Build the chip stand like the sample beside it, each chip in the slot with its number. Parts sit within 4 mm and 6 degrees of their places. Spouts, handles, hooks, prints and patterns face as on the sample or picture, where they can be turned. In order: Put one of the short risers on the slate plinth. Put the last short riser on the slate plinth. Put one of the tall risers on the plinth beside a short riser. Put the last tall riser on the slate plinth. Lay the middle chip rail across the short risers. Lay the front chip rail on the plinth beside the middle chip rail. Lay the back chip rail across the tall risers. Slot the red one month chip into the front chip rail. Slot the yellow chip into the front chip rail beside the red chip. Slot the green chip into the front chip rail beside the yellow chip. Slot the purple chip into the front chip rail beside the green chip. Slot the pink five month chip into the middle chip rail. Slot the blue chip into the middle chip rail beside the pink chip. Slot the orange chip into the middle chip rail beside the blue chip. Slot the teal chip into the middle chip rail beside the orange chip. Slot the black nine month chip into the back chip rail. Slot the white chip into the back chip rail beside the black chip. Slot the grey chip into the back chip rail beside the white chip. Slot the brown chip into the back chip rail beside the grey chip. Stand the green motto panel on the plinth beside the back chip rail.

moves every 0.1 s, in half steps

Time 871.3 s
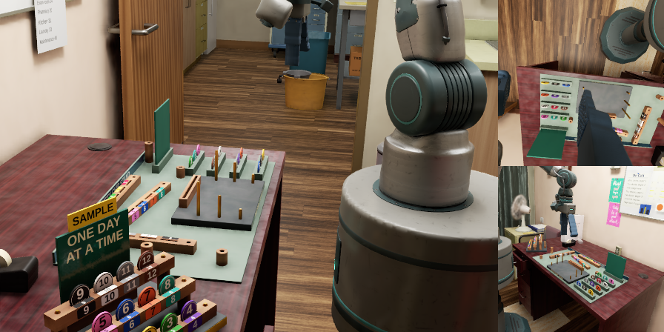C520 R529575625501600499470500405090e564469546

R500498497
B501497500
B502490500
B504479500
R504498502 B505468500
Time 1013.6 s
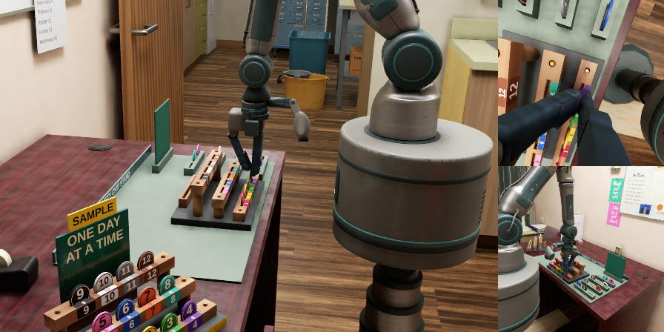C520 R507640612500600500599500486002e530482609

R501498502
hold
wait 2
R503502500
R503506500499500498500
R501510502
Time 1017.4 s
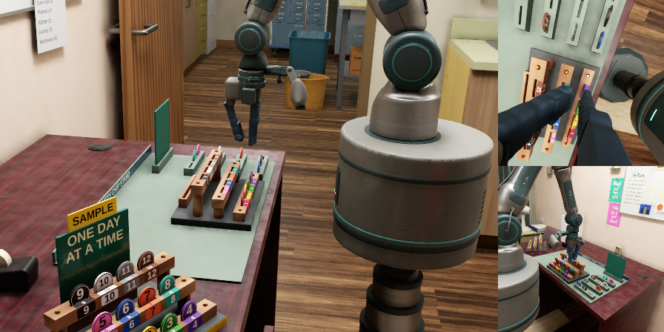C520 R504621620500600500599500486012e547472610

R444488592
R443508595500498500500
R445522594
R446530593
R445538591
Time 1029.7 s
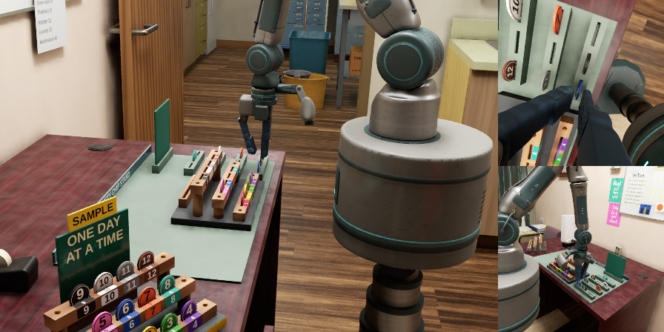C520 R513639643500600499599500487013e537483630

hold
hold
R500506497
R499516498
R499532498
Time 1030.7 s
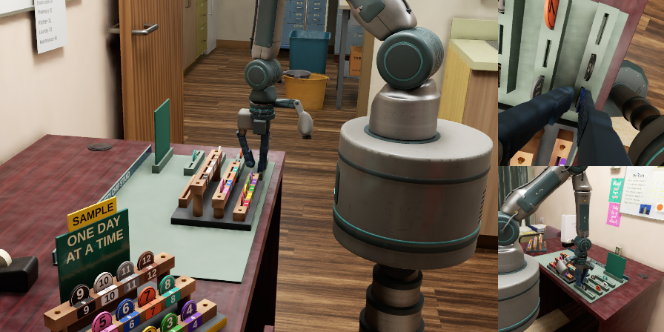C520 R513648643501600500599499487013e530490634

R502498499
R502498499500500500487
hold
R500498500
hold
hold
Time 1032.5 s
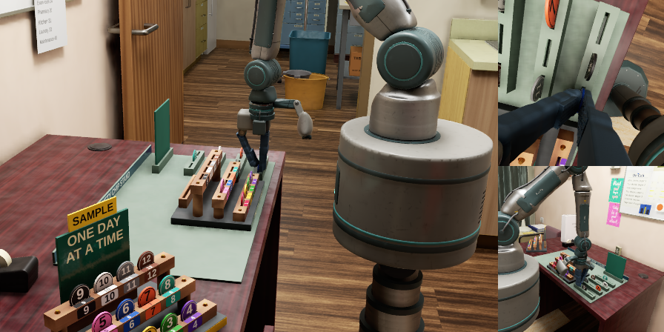C520 R513648643501600500599499487002e530490633

R500454497
R498440488
R491428466
R480426441
R469442417
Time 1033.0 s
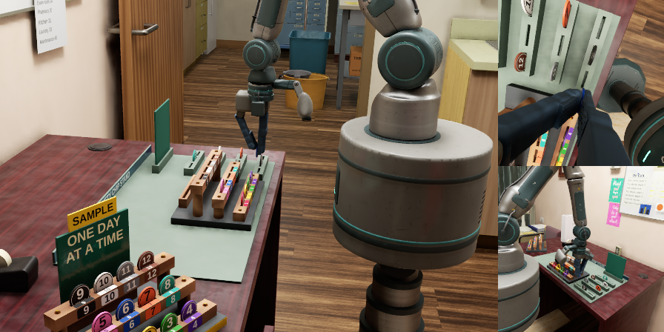C520 R510633637500600500599500487002e540479623

R462462402
R458482395
R460492394
R461502392
R461506392
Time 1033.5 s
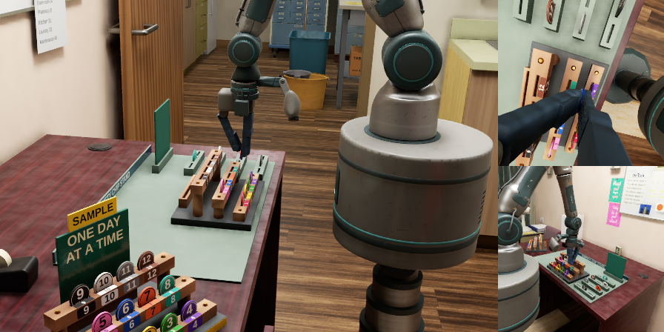C520 R500628611501600501599499487002e538476606

R462512397
R465514410
R475518435
R486516460
R495510484
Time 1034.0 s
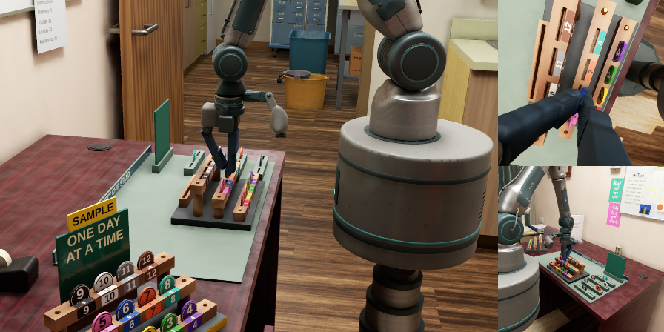C520 R493632592501600501599499487002e532481594

R499502496
hold
hold
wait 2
R503498503
hold
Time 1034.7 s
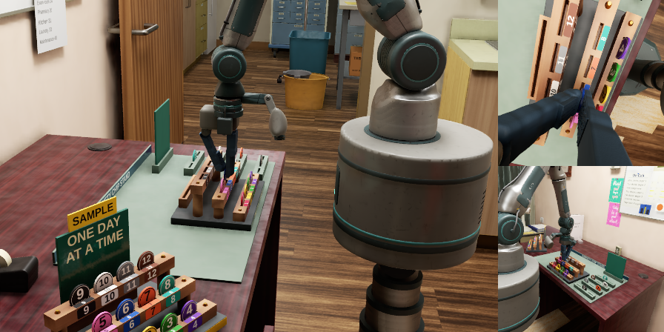C520 R492633591501600500599499487002e531481594

R503498503
hold
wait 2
R501500502
R501504502
R501508502
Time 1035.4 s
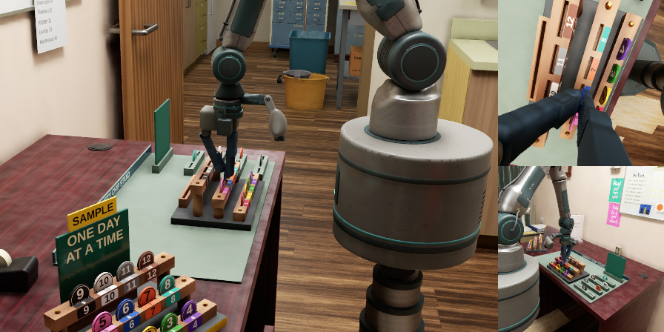C520 R492633592501600500599499487002e531481594

R501510502
R501508502
R503508500
R503508500500500500507
R503510500
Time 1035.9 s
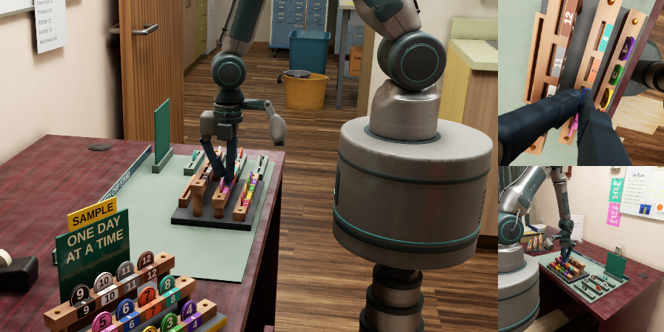C520 R492636592501600500599499487002e529483594

R501506502
R501502502
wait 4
R503500500500500500510
hold
R504498502
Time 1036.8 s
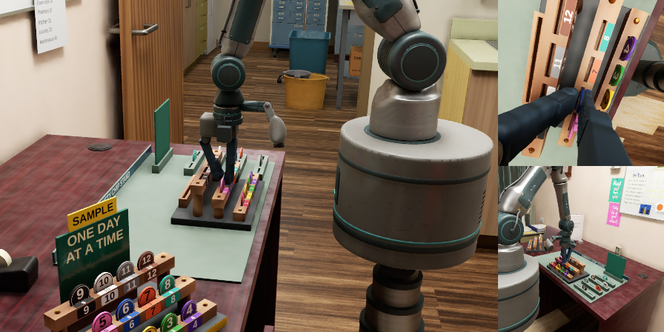C520 R492637592501600500599499487013e528484594

R506498501
hold
R503498500500500500493
hold
hold
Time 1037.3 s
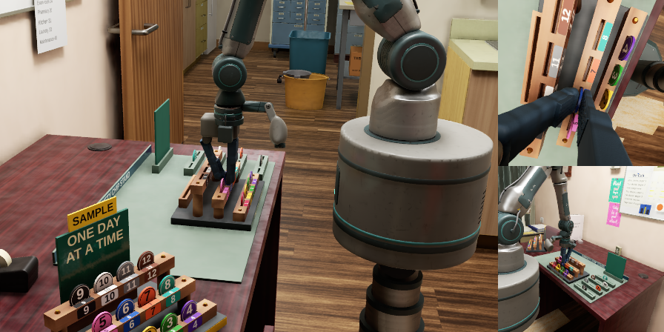C520 R493637592501600501599499487006e528484594

hold
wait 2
R501484502
R501468502
R503440503
R503420507
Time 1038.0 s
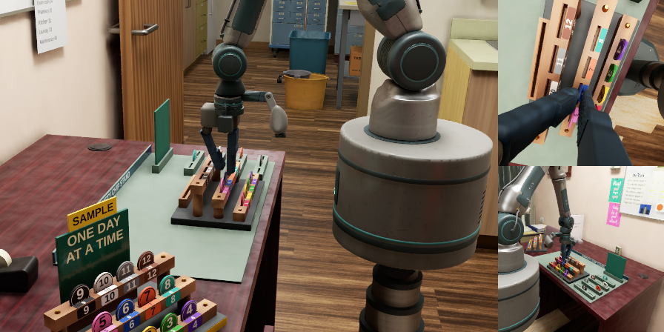C520 R493629592501600501599499487006e533480595

R505406525
R508408545500500500506
R510430572
R512456594
R512484606
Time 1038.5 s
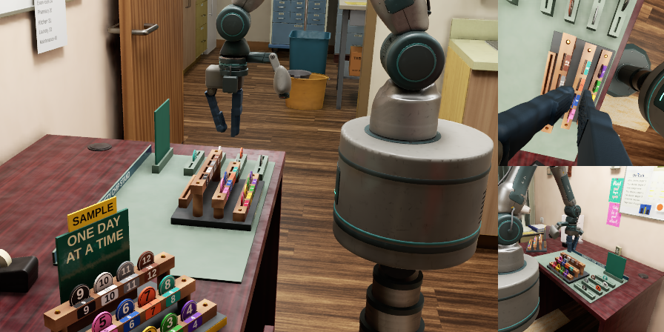C520 R495612608501600500599499487012e549470602

R513504611500500500500
R514520610
R513530608
R513536605
R513540605
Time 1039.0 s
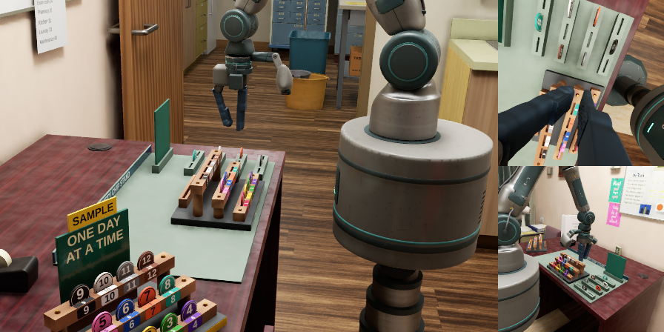C520 R498618634501600499599499487012e546473615

R512544604
R512546604
R512550601
R513550598
R511552589
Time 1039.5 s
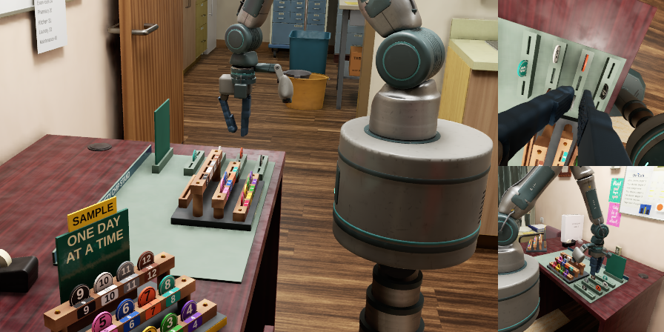C520 R500630660501600499599499487012e540482633

R511552576
R508546551
R506534526
R502516509
hold
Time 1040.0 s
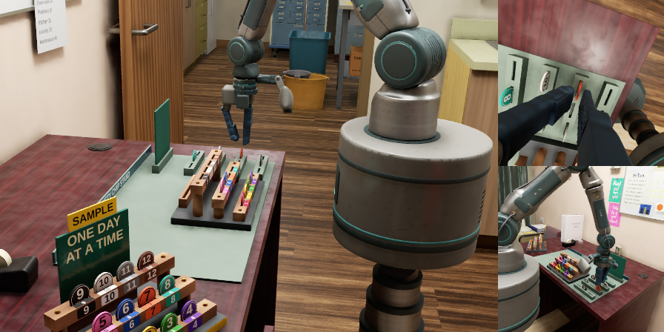C520 R501639669501600499599499487012e536490643

R500500497
hold
hold
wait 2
R501496494
hold
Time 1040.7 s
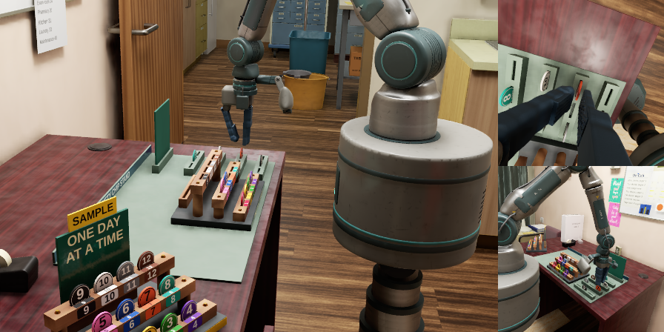C520 R501639669501600499599499487012e536490643

hold
hold
R502506499
R502516499
R500530500
R497538500
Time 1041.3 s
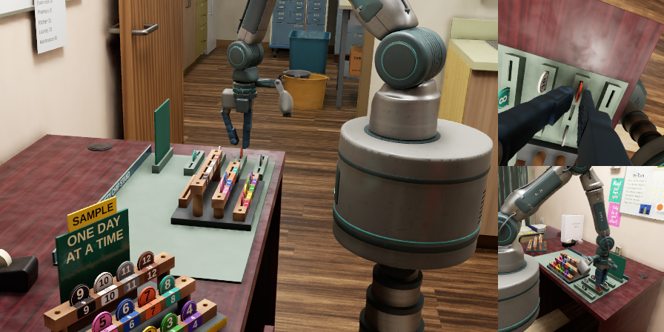C520 R501643669501600499599499487012e534492644

R499534498
R499522498
R499508498
hold
R500498497
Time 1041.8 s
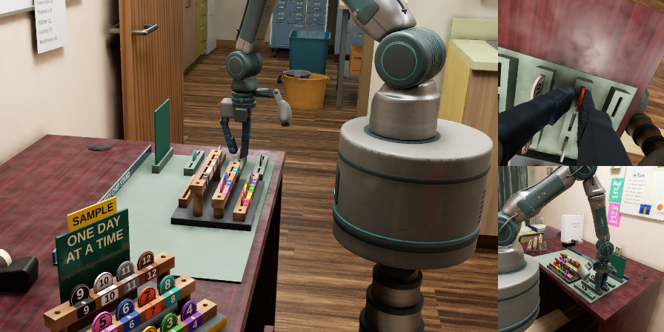C520 R501648669501600499599499487012e531496646

R502498499501500502488
hold
R502498499500500500500
hold
hold
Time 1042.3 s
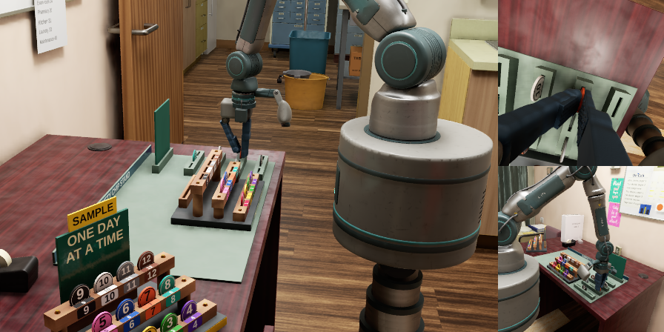C520 R501648669500600500599499487002e531496646

hold
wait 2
R500488497
R502474496
R501454494
R500440487
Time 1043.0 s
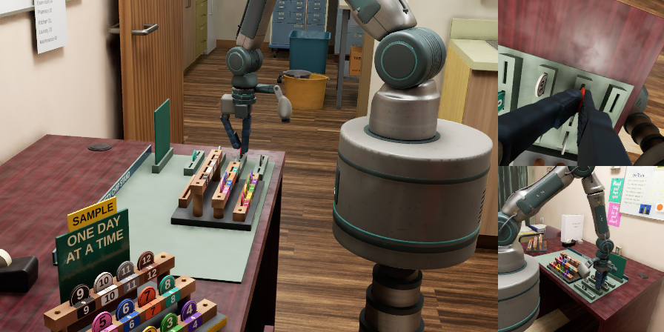C520 R501644669500600500599500487002e533493644

R498430463
R495428434
R492442408
R491460397
R490480390
